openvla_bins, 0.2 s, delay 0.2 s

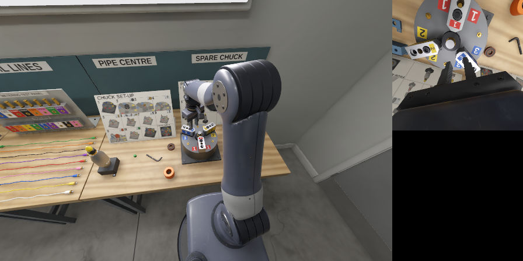R -13 -31 717, 0 64 77, -75 51 -43, 28. Base. Head -5 50. Camera 699, 0 -64 -77

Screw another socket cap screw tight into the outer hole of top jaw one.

171 120 138 128 97 91 66 128 128 128 128 128
